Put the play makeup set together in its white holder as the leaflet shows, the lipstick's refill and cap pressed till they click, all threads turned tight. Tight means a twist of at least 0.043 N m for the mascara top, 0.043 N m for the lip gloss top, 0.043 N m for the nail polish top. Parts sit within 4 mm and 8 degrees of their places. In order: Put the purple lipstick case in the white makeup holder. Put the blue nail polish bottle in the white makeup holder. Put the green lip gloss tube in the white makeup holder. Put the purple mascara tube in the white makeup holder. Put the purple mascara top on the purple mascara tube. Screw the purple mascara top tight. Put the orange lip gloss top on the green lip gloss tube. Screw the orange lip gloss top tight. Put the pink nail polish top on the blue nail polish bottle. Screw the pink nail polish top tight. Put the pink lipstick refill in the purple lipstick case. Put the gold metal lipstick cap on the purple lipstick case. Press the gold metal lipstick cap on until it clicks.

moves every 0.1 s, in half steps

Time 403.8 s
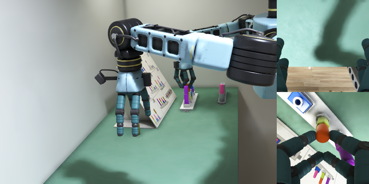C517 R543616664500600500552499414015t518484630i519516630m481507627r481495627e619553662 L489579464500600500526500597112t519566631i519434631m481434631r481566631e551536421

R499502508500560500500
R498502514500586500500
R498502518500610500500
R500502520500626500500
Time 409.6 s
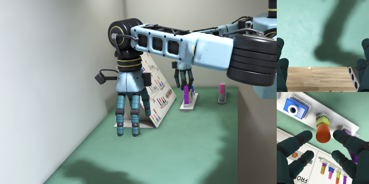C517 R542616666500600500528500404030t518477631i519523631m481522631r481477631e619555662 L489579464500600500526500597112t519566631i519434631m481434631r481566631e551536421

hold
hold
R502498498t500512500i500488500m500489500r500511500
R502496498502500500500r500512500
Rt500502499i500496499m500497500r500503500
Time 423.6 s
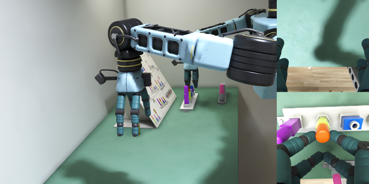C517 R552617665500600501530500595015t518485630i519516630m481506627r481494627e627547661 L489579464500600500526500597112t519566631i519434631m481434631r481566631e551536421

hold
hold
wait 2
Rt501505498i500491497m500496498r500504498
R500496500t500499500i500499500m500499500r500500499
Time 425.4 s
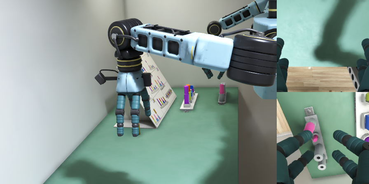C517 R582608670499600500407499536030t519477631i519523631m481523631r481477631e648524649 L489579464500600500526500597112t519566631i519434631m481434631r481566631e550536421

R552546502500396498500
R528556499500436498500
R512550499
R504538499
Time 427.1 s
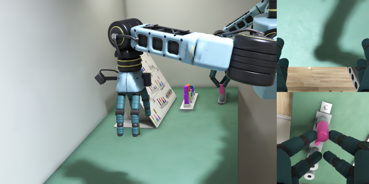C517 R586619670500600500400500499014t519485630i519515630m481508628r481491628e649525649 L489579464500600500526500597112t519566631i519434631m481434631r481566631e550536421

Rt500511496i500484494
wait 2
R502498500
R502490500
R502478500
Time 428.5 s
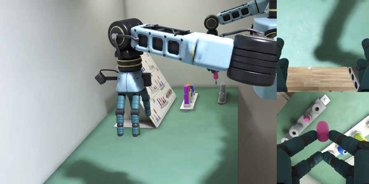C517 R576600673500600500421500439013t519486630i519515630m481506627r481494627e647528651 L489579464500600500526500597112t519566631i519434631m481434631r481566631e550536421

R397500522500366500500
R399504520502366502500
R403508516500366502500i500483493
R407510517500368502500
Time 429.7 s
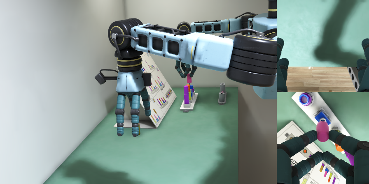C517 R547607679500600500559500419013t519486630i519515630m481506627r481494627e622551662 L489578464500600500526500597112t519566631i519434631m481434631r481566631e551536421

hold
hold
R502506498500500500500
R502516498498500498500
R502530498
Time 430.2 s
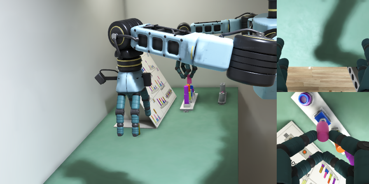C517 R547608679501600499559499419013t519486630i519515630m481506627r481494627e622551662 L489579464500600500526500597112t519566631i519434631m481434631r481566631e551536421

R502540498
R502544498
R502542498
R502534498
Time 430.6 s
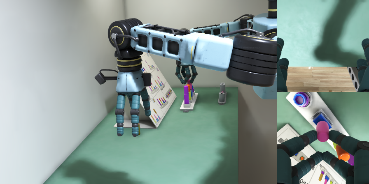C517 R547615679501600499559498419013t519486630i519515630m481506627r481494627e621553662 L489579464500600500526500597112t519566631i519434631m481434631r481566631e551536421

R502524498500502500500
R500514502500516500500
R500506504500534500500
R497504508500562502500
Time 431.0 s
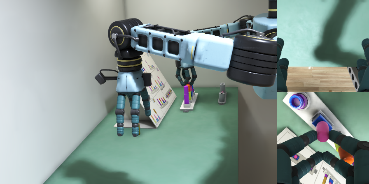C517 R547617679501600499550498413013t519486630i519515630m481506627r481494627e620554662 L489579464500600500526500597112t519566631i519434631m481434631r481566631e551536421

R496504514500588502500
R498504518500612502500
R500504520498630500500t500509497i500483492
R504504521498640500500
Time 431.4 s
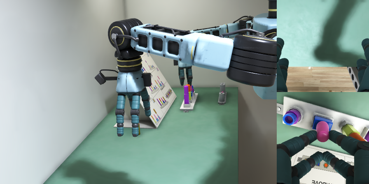C517 R546617682500600498493498400013t519485630i519514630m481506627r481494627e620555662 L489579464500600500526500597112t519566631i519434631m481434631r481566631e551536421

R507504521500644500500
R512504520500646502500
R516504518500646502500
R520504515500646502500
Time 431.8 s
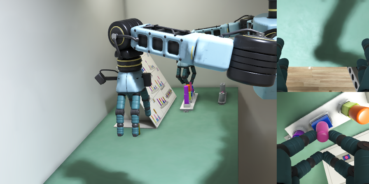C517 R548617685498600499424498435013t519485630i519514630m481506627r481494627e621554662 L489579464500600500526500597112t519566631i519434631m481434631r481566631e551536421

R521504511500646502500
R523504507500646500500
R524504503500646500500
R525504497498646502500
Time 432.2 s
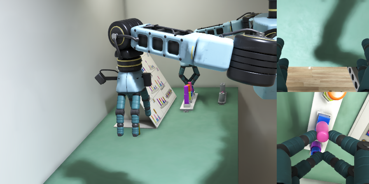C517 R551617686498600500400498508013t519485630i519514630m481506627r481494627e624551662 L489579464500600500526500597112t519566631i519434631m481434631r481566631e550536421

R523504493500648502500
R522504489500648502500
R520504484500646500500
R516504482500646500500
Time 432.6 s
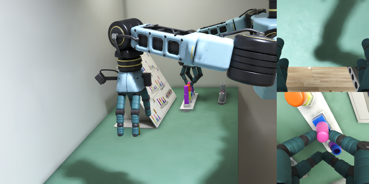C517 R554618684498600502436497577013t519485630i519514630m481506627r481494627e627547661 L489579464500600500526500597112t519566631i519434631m481434631r481566631e550536421

R513504479500646500500
R509504477500646500500
R505504476500646500500
R499504478498646500500
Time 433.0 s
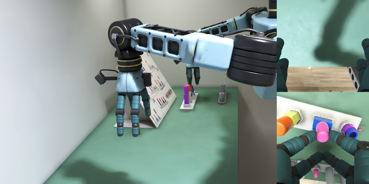C517 R555618681499600503510497599013t519485630i519514630m481506627r481494627e628545661 L489579464500600500526500597112t519566631i519434631m481434631r481566631e550536421

R494504479498642500500
R494504483500622500500
R494504487500596500500
R497504492500562500500
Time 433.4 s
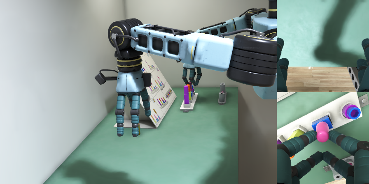C517 R554618678500600502568498574013t519485630i519514630m481506627r481494627e627546661 L489579464500600500526500597112t519566631i519434631m481434631r481566631e550536421

hold
hold
hold
hold
hold
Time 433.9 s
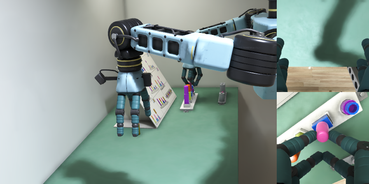C517 R554618678500600502574498567013t519485630i519514630m481506627r481494627e627547661 L489579464500600500526500597112t519566631i519434631m481434631r481566631e550536421

R502502500t500507498i500487495m500494498r500506498
R502500500500496500500t500502499i500496498m500498499r500502499
R506500503500474500500t500499500i500501500m500501500r500499500
R507500507500446500500t500497500i500503500m500503500r500497500
R511500511500412498500t500495500i500504500m500505500r500495500
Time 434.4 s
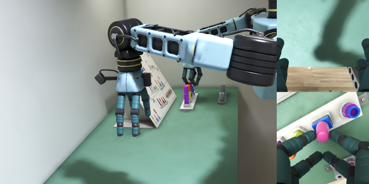C517 R554618678500600503562498578018t519483630i519517630m481508628r481491628e628546661 L488579464500600500526500597112t519566631i519434631m481434631r481566631e550536421

R510500515500388498500i500504500
R510498519500372500500t500498500i500502500m500507501r500494501
R506498521500364500500t500499500i500502500m500509502r500492502
R501498522500362500500t500499501i500502501m500509503r500492503
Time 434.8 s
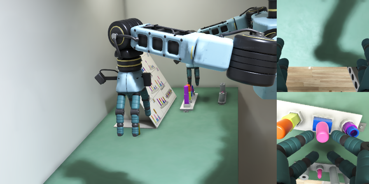C517 R556618681499600502498498600024t519480630i519520630m481516629r481484629e628545661 L489578464500600500526500597112t519566631i519434631m481434631r481566631e551536421

R497498522500360500500t500498501m500507502r500493502
R494500519500360498500
R490500517500360498500r500497501
R484498514500360500500m500502501
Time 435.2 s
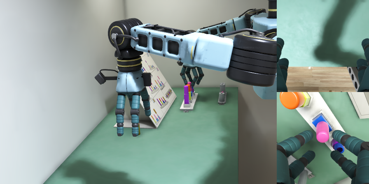C517 R554618685498600501429498571027t519478631i519522631m481521631r481479631e627547661 L489578464500600500526500597112t519566631i519434631m481434631r481566631e551536421

R482498512500360500500
R481498508500360500500
R479500504502360498500
R480500498502360500500
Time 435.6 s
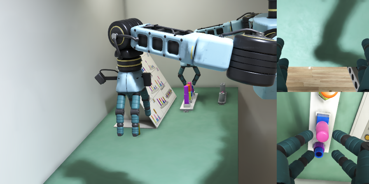C517 R551618686498600500400498502027t519478631i519522631m481522631r481478631e624551662 L489578464500600500526500597112t519566631i519434631m481434631r481566631e551536421

R481500494502360498500
R481498490502360500500
R483498488502360500500
R486498484500360500500
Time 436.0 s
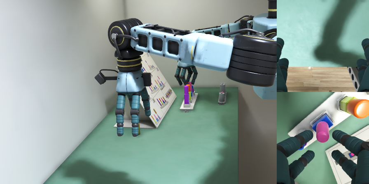C517 R548618685499600500427499432027t519478631i519522631m481522631r481478631e621554662 L489578464500600500526500597112t519566631i519434631m481434631r481566631e551536421

R488500480502360498500
R493500479502360498500
R497498477502364500500
R500498480500380500500
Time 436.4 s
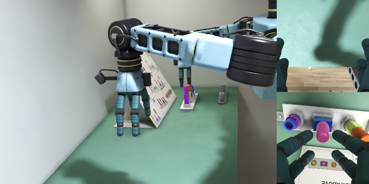C517 R546618682500600500493500400027t519478631i519522631m481522631r481478631e620555662 L488579464500600500526500597112t519566631i519434631m481434631r481566631e551536421

R502498484500404500500
R503500490500440500500
R503500494500468500500
hold
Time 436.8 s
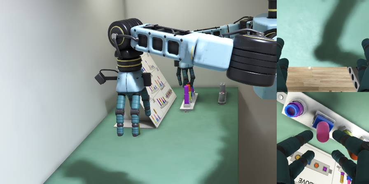C517 R546618680500600500527500404027t519478631i519522631m481522631r481478631e621555662 L489579464500600500526500597112t519566631i519434631m481434631r481566631e551536421

hold
hold
hold
Rt500506500i500494500m500493500r500506500
R500500500500502500500t500503499i500498499m500497499r500502499
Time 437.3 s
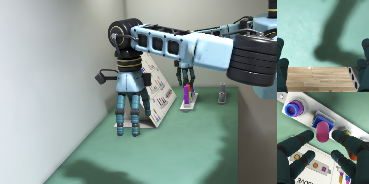C517 R546618680500600500528500404022t519481631i519519631m481520631r481480631e621555662 L489579464500600500526500597112t519566631i519434631m481434631r481566631e551536421

R500498500t500505499i500492498m500491498r500508498
R500496498t500505500i500495500m500494500r500505500
Rt500503501i500497501r500503501
R502496498t500498501i500502501m500497501r500502501
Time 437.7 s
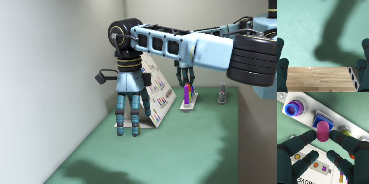C517 R546618680500600500527500404017t519484631i519517631m481513631r481485631e621555662 L489579464500600500526500597112t519566631i519434631m481434631r481566631e551536421

R502500500m500497500r500504501
R502502500500502500500t500505498i500493498m500494498r500505498
R502502502500516500500t500511496i500485495m500488495r500511495
R501500504500534500500t500514495i500480492m500484492r500515492
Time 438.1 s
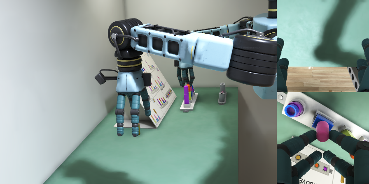C517 R546618680500600500523500403014t519485631i519515631m481506629r481492629e620555662 L489579464500600500526500597112t519566631i519434631m481434631r481566631e551536421

R501500508500562500500r500512494
R502500514500590500500
R504500517500614500500m500491495
R508500519500630500500
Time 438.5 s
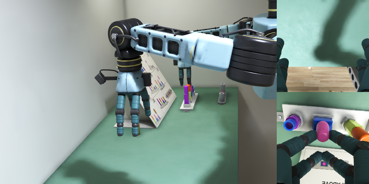C517 R546618682500600500475500403013t519486630i519515631m481505628r481493628e620556662 L489579464500600500526500597112t519566631i519434631m481434631r481566631e551536421

R512500520500640500500
R516500518500644500500
R518500514500646500500
R521500511500646500500
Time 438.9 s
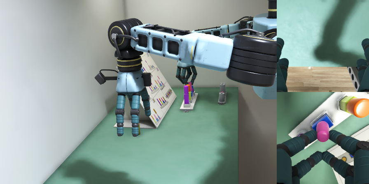C517 R548618685500600500414500449013t519486630i519515631m481505628r481493628e621555662 L489579464500600500526500597112t519566631i519434631m481434631r481566631e551536421

R523500507500648500500
R524500503502648500500
R525500497500646500500
R523500493500646500500
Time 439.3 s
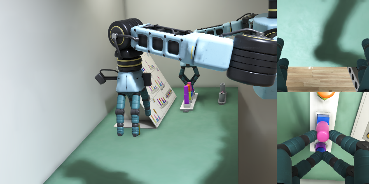C517 R552618686500600500404500527013t519486630i519515631m481505628r481493628e624552662 L489578464500600500526500597112t519566631i519434631m481434631r481566631e551536421

R522500489500646500500
R520500486500648500500
R516500482500648500500
R513500479500648500500
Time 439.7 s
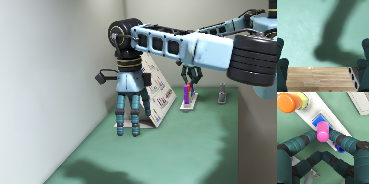C517 R555618684500600500453500588013t519486630i519515631m481505628r481493628e626547662 L489579464500600500526500597112t519566631i519434631m481434631r481566631e551536421

R509500477500646500500
R505500476500646502500
R499500476500646502500
R497500477500642500500
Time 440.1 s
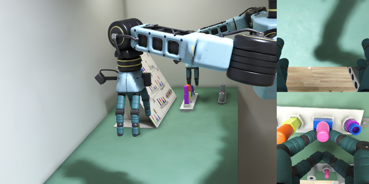C517 R555618680499600501530500595013t519486630i519515631m481505628r481493628e628545661 L489579464500600500526500597112t519566631i519434631m481434631r481566631e551536421

R494500483500622500500
R494500487500596500500
R495500491500560500500
R499500496
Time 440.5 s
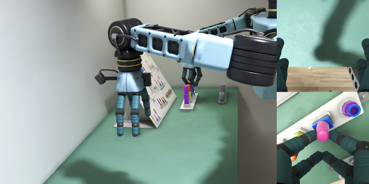C517 R554618678500600501572500569013t519486630i519515631m481505628r481493628e627546661 L489579464500600500526500597112t519566631i519434631m481434631r481566631e551536421

hold
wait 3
R502498500t500506498i500490496m500495498r500505498
R502498500500496502500t500499500i500499500m500499500r500499500
R504498502500474502500t500498500i500502500m500502500r500498500
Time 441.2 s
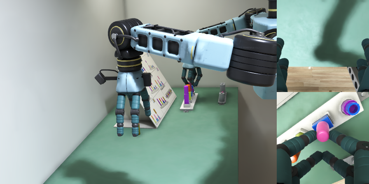C517 R554618678500600500574500567015t519485631i519516631m481505628r481492628e627546661 L489579464500600500526500597112t519566631i519434631m481434631r481566631e551536421

R507498507500444500500t500496500i500504500m500504500r500496500
R511498511500408500500t500494500i500507500m500512501r500492501
R510498517500380500500t500494500m500513502r500490502
R508498519500364500500t500497500i500503500m500511502r500491502
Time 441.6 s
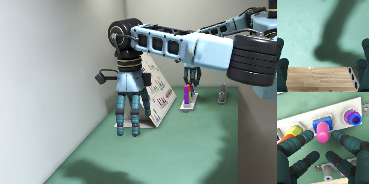C517 R555618680500600500541500591027t519479631i519521631m481514629r481485629e628545661 L489579464500600500526500597112t519566631i519434631m481434631r481566631e551536421

R503498523500356500500m500507501
R499498522500352500500m500504501r500496501
R495498522500352500500
R492500519500350500500
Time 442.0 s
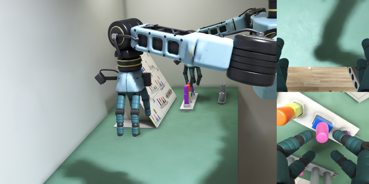C517 R555618683500600500464500593028t519478631i519522631m481521631r481479631e627546661 L489578464500600500526500597112t519566631i519434631m481434631r481566631e551536421

R488500517502350500500m500501500
R482498514502350500500
R481498510502352500500r500499500
R479498504500352500500
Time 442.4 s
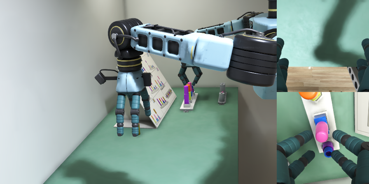C517 R552618686500600500407500537028t519478631i519522631m481522631r481479631e624551662 L489578464500600500526500597112t519566631i519434631m481434631r481566631e551536421

R478500499500352500500
R478500495500350500500
R479500491502350500500
R482498486502350500500
